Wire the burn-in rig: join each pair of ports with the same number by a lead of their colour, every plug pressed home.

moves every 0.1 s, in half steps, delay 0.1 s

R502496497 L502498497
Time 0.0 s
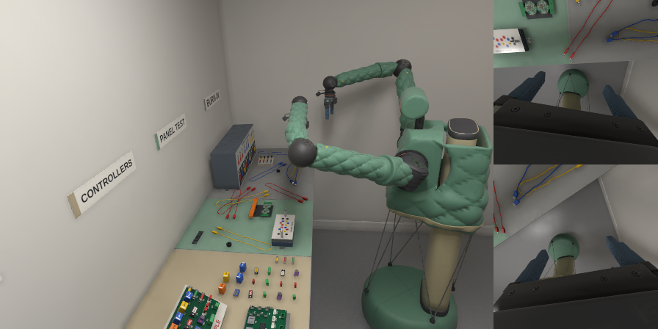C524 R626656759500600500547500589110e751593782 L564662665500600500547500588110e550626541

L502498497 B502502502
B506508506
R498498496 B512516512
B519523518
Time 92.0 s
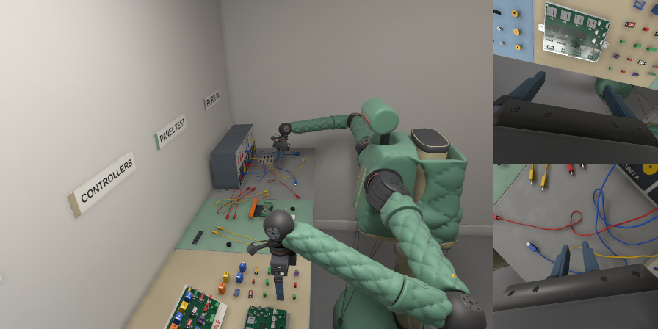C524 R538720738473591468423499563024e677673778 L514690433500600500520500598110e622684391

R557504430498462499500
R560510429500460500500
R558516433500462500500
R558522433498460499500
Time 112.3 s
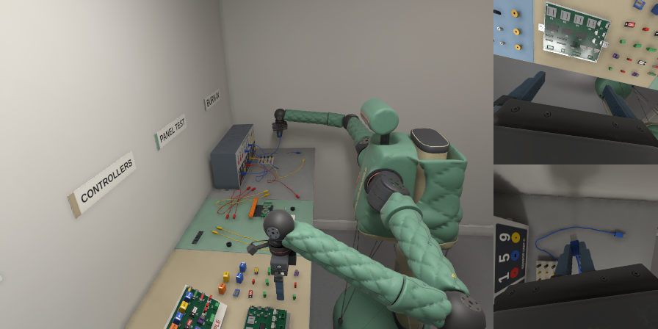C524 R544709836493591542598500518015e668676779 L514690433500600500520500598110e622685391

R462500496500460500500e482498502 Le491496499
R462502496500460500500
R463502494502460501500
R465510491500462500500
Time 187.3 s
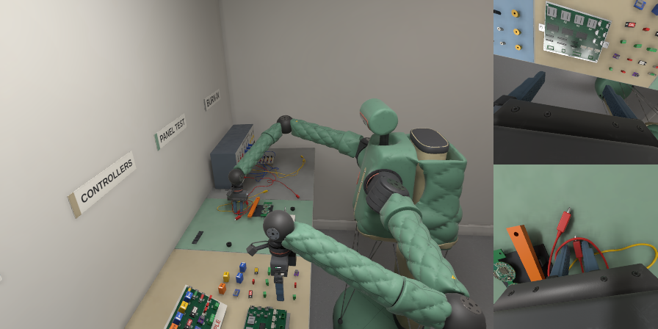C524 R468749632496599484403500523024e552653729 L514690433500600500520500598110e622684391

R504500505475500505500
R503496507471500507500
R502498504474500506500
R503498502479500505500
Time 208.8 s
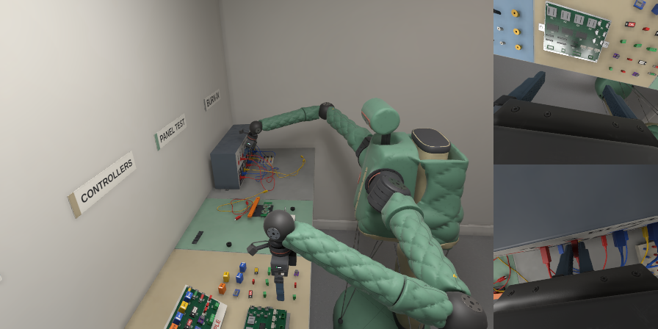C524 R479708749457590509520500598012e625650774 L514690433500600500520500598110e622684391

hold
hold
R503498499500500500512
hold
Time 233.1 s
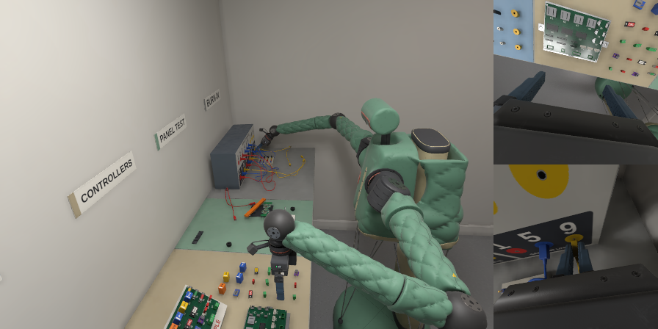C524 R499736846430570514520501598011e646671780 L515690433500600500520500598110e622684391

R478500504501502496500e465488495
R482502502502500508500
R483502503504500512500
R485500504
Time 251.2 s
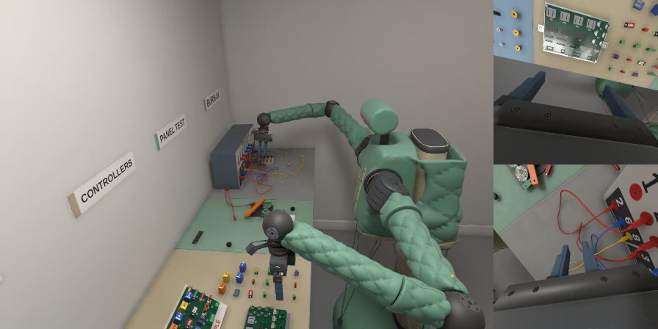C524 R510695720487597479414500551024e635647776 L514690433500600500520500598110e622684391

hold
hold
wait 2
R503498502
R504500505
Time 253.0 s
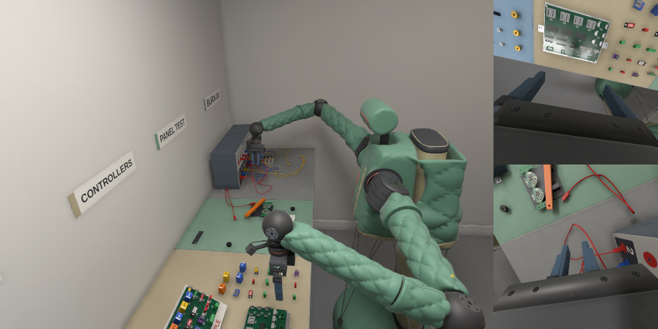C524 R495704690491595471405500531024e610641768 L514690434500600500520500598110e622684391

R460528410496480502500
R459528407493480503500e408504457
R458528409493480503500e409504453
R460528410494480501500e408508450
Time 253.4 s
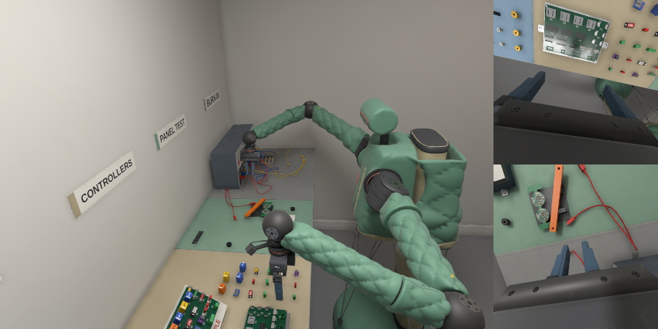C524 R486711670495594467401500516024e592641759 L514690434500600500520500598110e622684391

R460526410494482501500e411516450
R461526408494482501500e410518444
R461528408494480501500e411522440
R459530407494480501500e411524435
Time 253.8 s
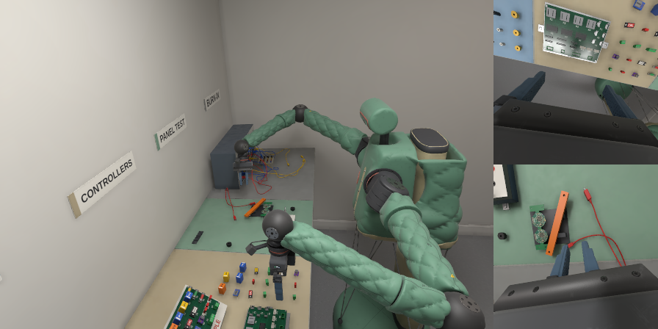C524 R477717650500593463400500502024e574644748 L514690434500600500520500598110e622684391

R458528409493480500500e415528433
R460528410493480500500e417530430
R462530414494482501500e423536431
R468536425494484501500e431536434
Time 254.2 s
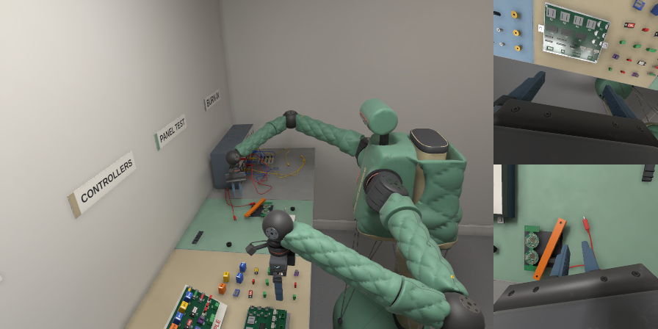C524 R467724630506591460401501487024e558649735 L514690433500600500520500598110e622684391

R478546444497488501500e445540446
R487550469497494501500e461538461
R495548487e476538479
R499534497499500502500e485530487
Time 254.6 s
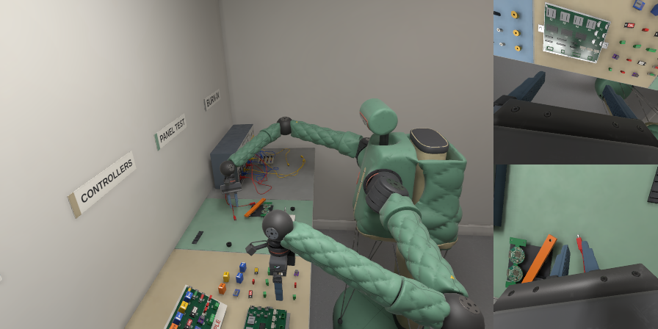C524 R463735622508591458402501481024e551656728 L514690434500600500520500598110e622684391

R503520499e488522489
R502508501e489510488
Re489508488
hold
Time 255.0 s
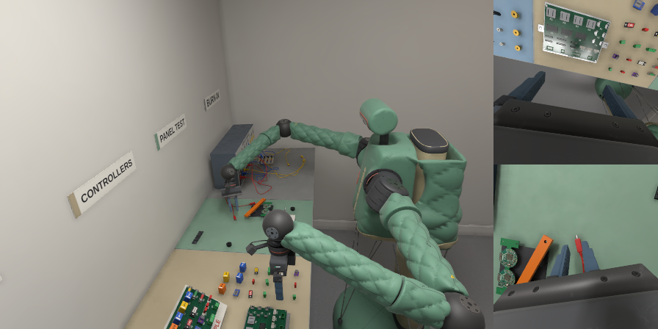C524 R463738621508591458402500481024e550657728 L514690433500600500520500598110e622684391

hold
hold
hold
R503496502
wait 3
R502508501
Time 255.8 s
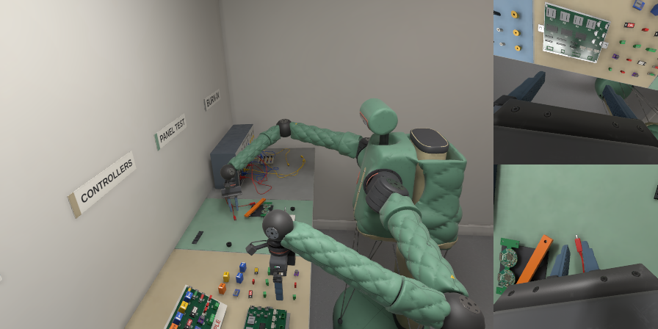C524 R463738622508591458402500481024e550657728 L514690434500600500520500598110e622684391

R500520500500498500500
R501530498
R501532498
R502526501e487518487
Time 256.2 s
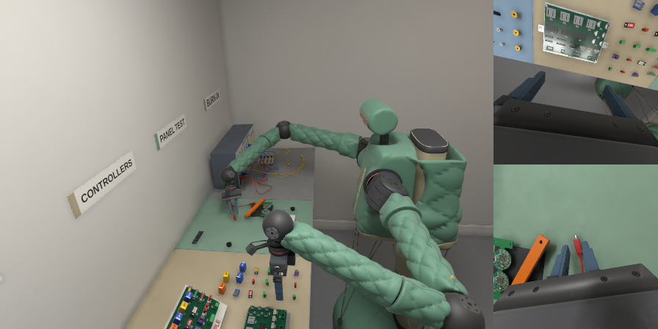C524 R463744621509591458402500481024e549661727 L514690434500600500520500598110e622684391

R502522501e489516488
R503516499e489516488
R504514501e491512489
R502506501e491510489
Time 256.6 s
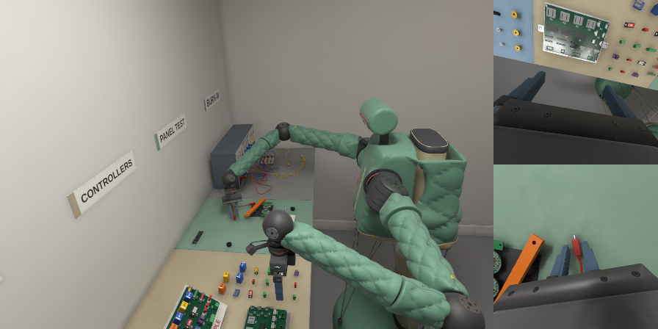C524 R463748621508591458402500481024e549663726 L514690434500600500520500598110e622684391

R502502501
hold
hold
R502496501500500500476
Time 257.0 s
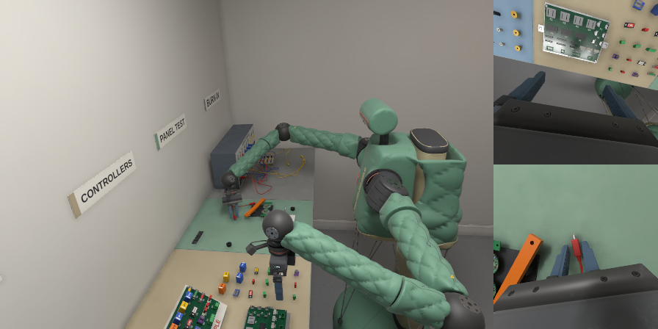C524 R463749621508591458402500480024e548663726 L514690434500600500520500598110e622684391

hold
hold
hold
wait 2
R503480502
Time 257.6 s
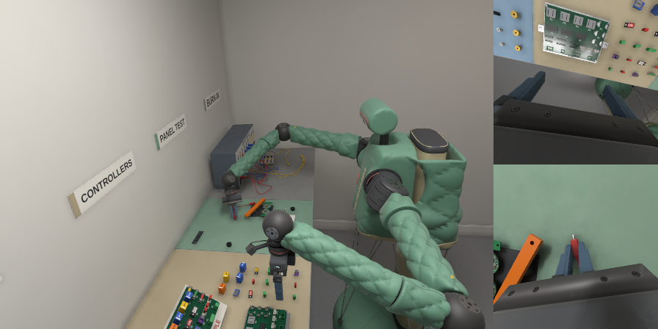C524 R463749621509591458402500480012e548663726 L514690434500600500520500598110e622684391

R503460502
R499434504499504502500e503476499
R496414509497508501500e506466502
R490400518496514499500e509460504
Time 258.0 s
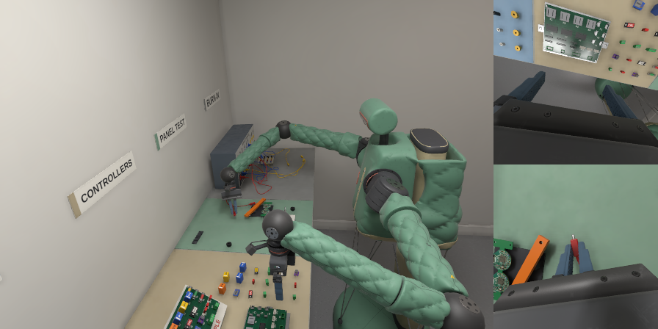C524 R462737622507590458401500483012e551657728 L514690434500600500520500598110e622684391

R488398525496518499500e515464510
R484396530494524498500e518464512
R481394535493528500500e520462513
R478394536493528500500e523460513
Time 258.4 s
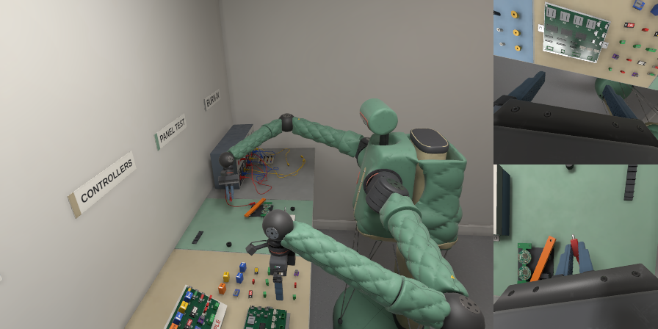C524 R459716628500589453400500500012e557648733 L514690434500600500520500598110e622684391

R477390538492530502500e521462512
R479394539492530502500e521468512
R479396539492530502500e522466510
R477392538492532502500e521460505
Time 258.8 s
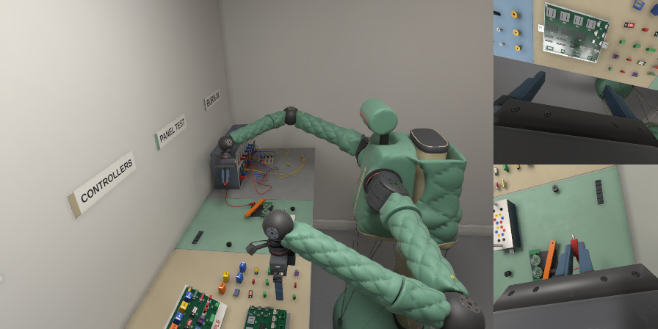C524 R453693636488586450402500522012e564639737 L514690434500600500520500598110e622684391

R478394536492532502500e519458501
R479390539493532503500e521460502
R481392538493532503500e520458499
R483390539492534504500e521454497
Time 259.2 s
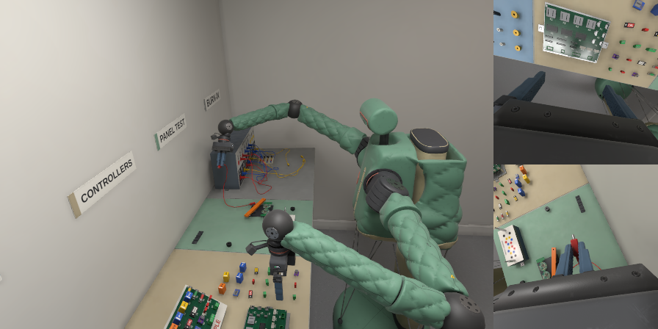C524 R448671643475582449410500545012e570629739 L514690434500600500520500598110e622684391

R485392536494534506500e521454495
R487386537494536506500e523450491
R489390534494536506500e521448487
R489388534494536506500e523444484
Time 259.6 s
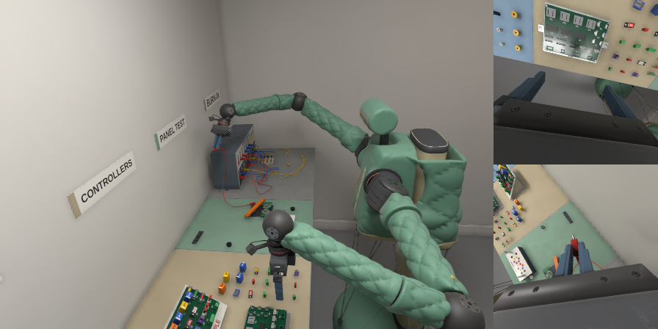C524 R445648651460579454425500566012e577617739 L514690434500600500520500598110e622684391

R492388533496536507500e521442480
R493388536496538507500e520444477
R493386536496538507500e519442472
R493388536496536507500e517442468
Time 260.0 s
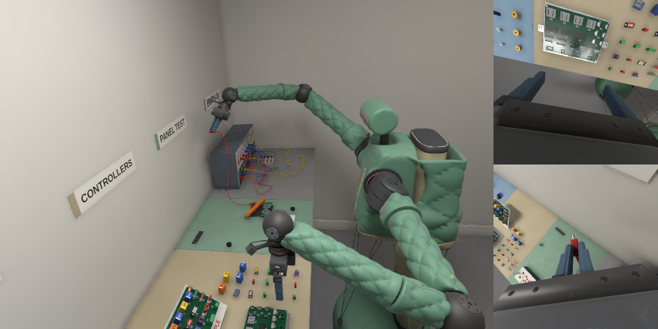C524 R443625658445575464445500584012e584604736 L514690434500600500520500598110e622684391

R493386536497536508500e515442464
R493388536497538508500e514442458
R494386534497538508500e511442452
R496386534499538509500e509442448
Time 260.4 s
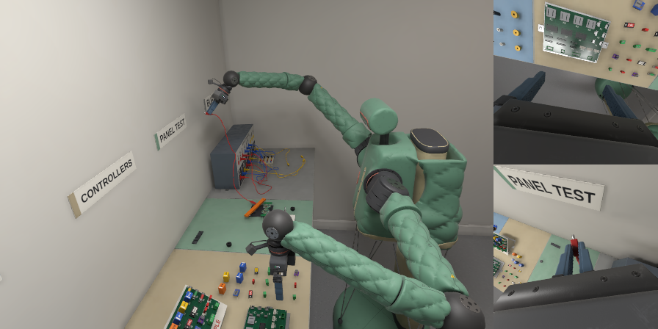C524 R441601665434572478470500595012e590592729 L514690434500600500520500598110e622684391

R498386532499536509500e505444443
R499386531499536509500e502444436
R499388526500536507500e497446430
R500390524500536507500e492450427
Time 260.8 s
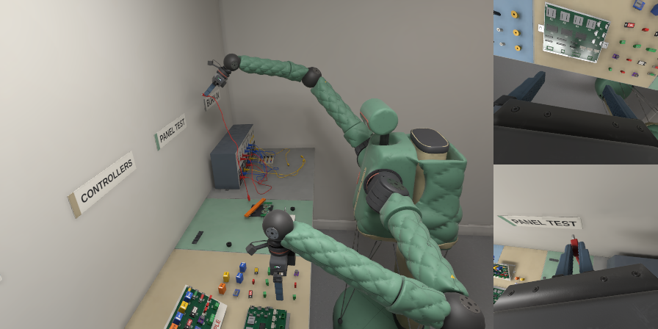C524 R439578671426568497496500600012e593579717 L514690434500600500520500598110e622684391

R503398521501532506500e486458428
R504416519501526506500e483470436
R504434515501522506500e482478444
R504456512501516503500e480488458
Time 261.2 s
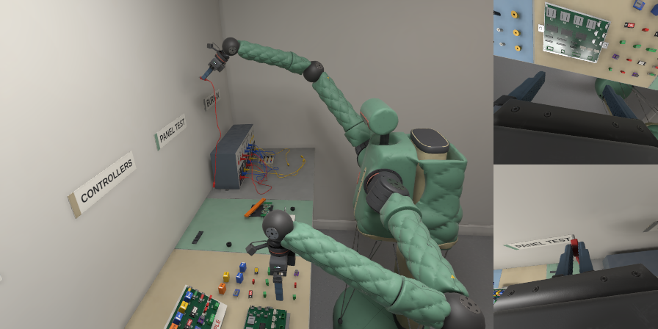C524 R439560674425565512516500599012e593571705 L514690433500600500520500598110e622684391

R504470508501508503500e481492470
R504484505502504501500
hold
R503498502500500500500
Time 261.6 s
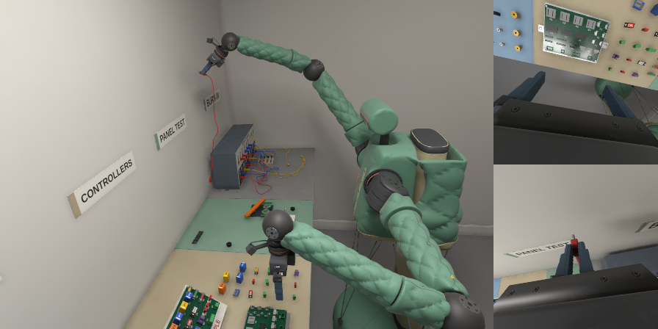C524 R439556675425564516521500598012e593570702 L514690434500600500520500598110e622684391

hold
hold
hold
R506498502
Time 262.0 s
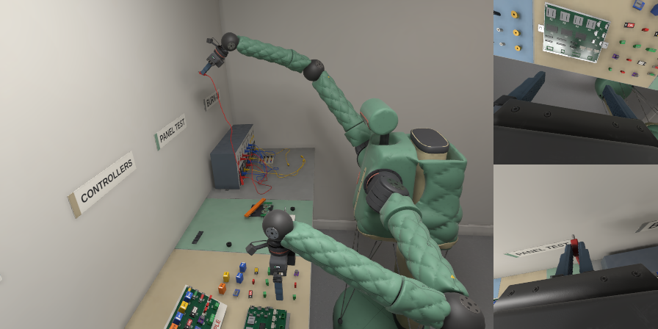C524 R439556675425564516520500598012e593570702 L514690434500600500520500598110e622684391

hold
R505498503
hold
hold
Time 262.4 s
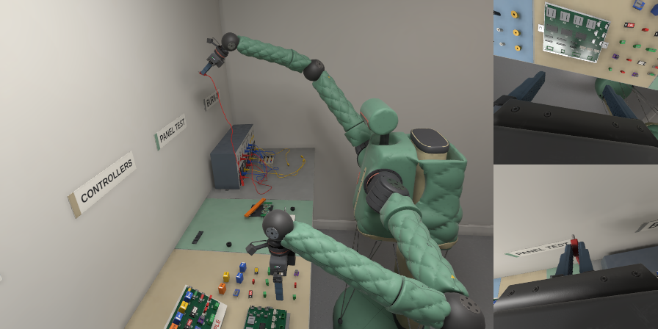C524 R439556675425564516520500598012e593570703 L514690434500600500520500598110e622684391

hold
hold
hold
hold
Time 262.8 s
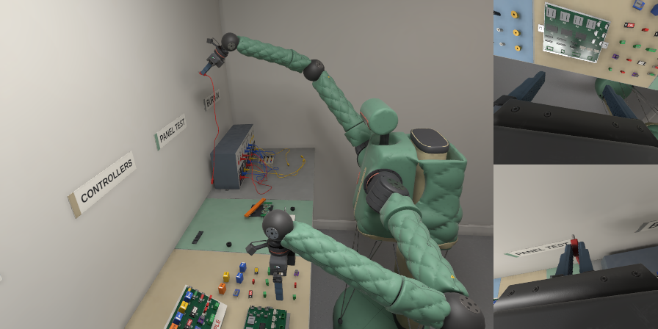C524 R439556675425564516520500598012e593570703 L514690434500600500520500598110e622684391

hold
hold
hold
hold
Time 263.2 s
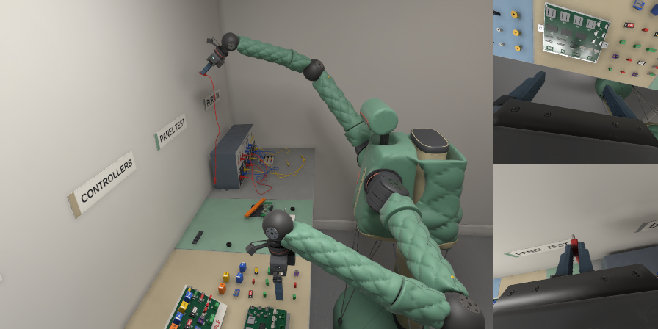C524 R439556675425564516520500598012e593570703 L514690434500600500520500598110e622684391

hold
hold
hold
hold
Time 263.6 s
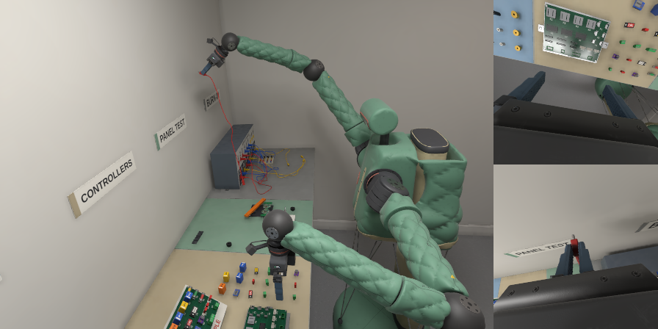C524 R439556675425564516520500598012e593570703 L514690434500600500520500598110e622684391

hold
hold
hold
hold
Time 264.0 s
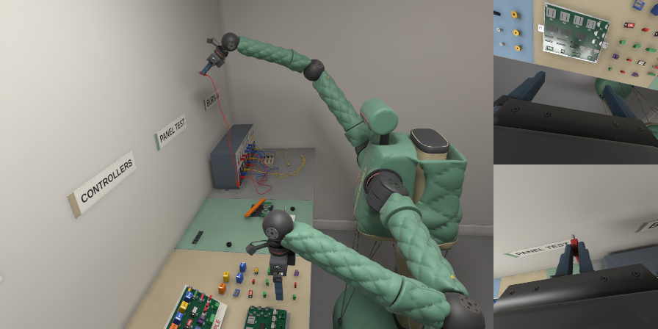C524 R439556675425564516520500598012e593570703 L514690434500600500520500598110e622684391

hold
hold
hold
hold
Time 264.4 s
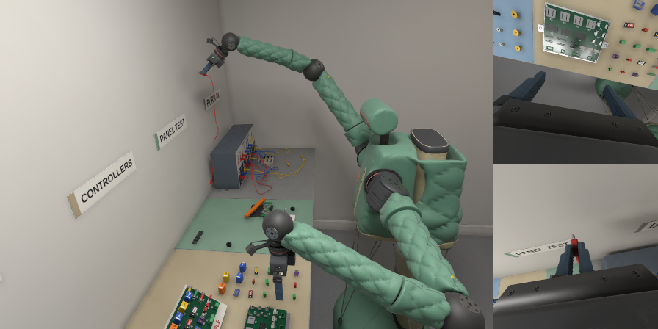C524 R439556675425564516520500598012e593570703 L514690434500600500520500598110e622684391

hold
hold
hold
hold
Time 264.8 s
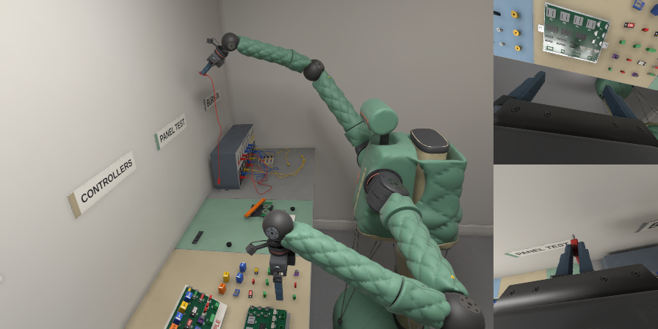C524 R439556675425564516520500598012e593570703 L514690434500600500520500598110e622684391

hold
hold
hold
hold
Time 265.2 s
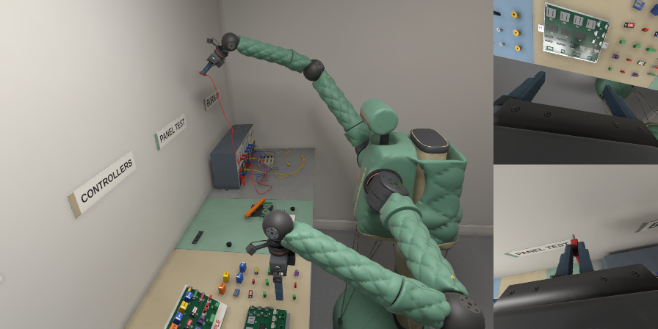C524 R439556675425564516520500598012e593570703 L514690434500600500520500598110e622684391

hold
hold
hold
hold
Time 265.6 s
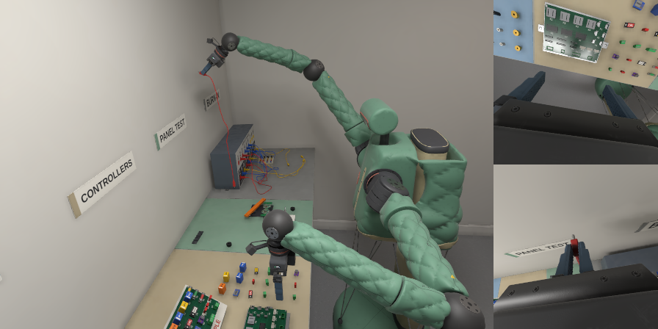C524 R439556675425564516520500598012e593570703 L514690434500600500520500598110e622684391

hold
hold
hold
hold
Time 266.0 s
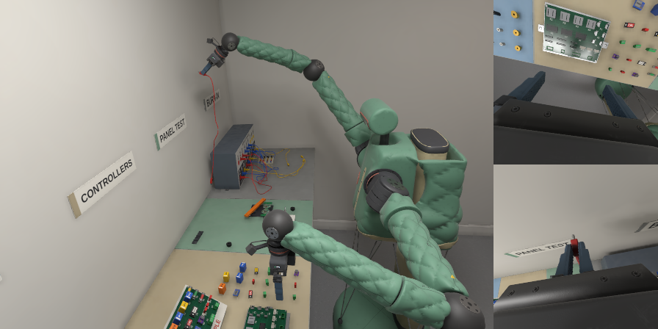C524 R439556675425564516520500598012e593570703 L514690434500600500520500598110e622684391

hold
hold
hold
hold
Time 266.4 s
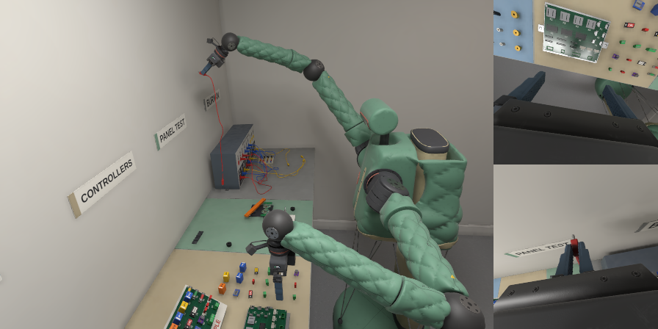C524 R439556675425564516520500598012e593570703 L514690434500600500520500598110e622684391

hold
hold
hold
hold
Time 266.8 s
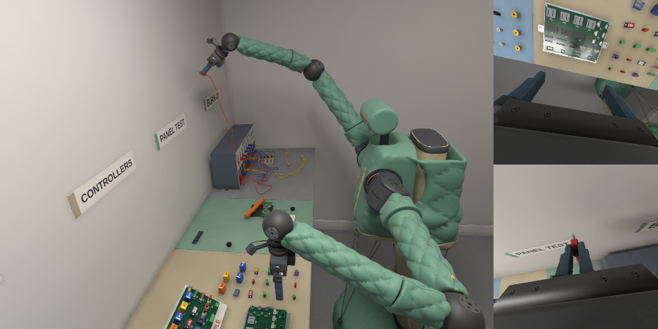C524 R439556675425564516520500598012e593570703 L514690434500600500520500598110e622684391

hold
hold
hold
hold
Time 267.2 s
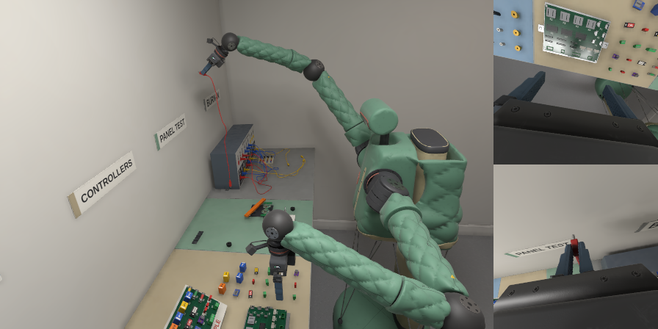C524 R439556675425564516520500598012e593570703 L514690434500600500520500598110e622684391

R512496501
R517494500
R527492499
R533492498e499506509
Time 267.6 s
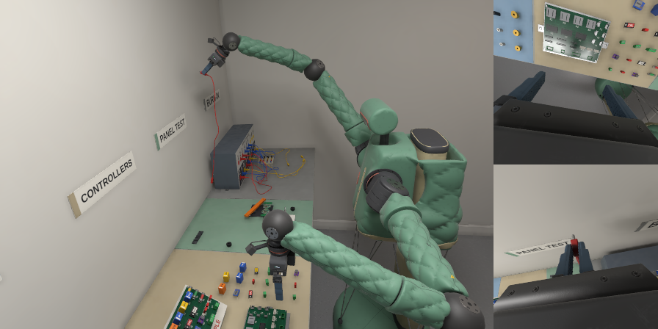C524 R442556674425564516520500598012e595569704 L514690434500600500520500598110e622684391

R538492497e498512518
R542492495
R551492496
R559490494
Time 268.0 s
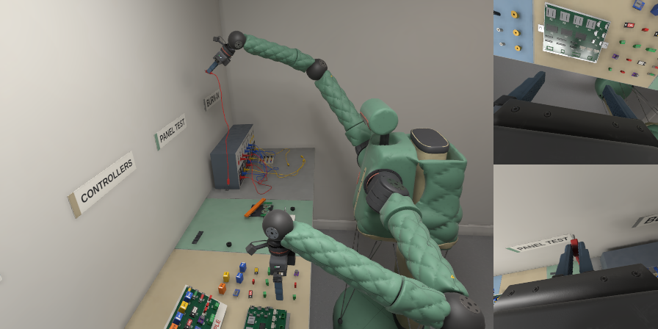C524 R450555673425564516520500598012e600570709 L514690434500600500520500598110e622684391

R567486494
R570488497
R577488501e525510534
R582492504e530512537
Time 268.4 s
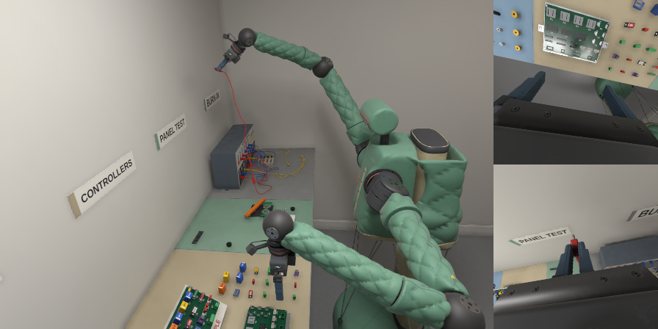C524 R465552672425564516520500598012e609570716 L514690433500600500520500598110e622684391

R585492509e539510536
R590492510e530520545
R592492514
R590496520e527530550
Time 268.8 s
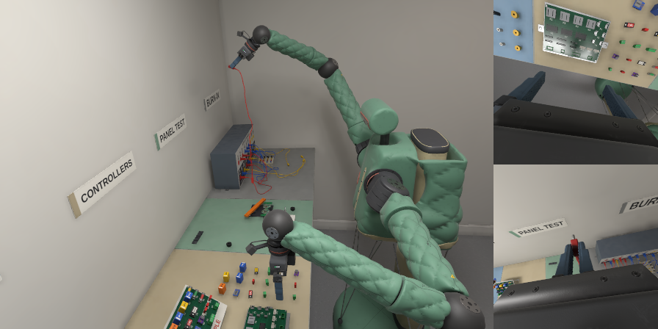C524 R483551674425564516520500598012e619574727 L514690434500600500520500598110e622684391

R590496524e520538552
R590500532e511550558
R585502538e519544551
R583504542e520544549
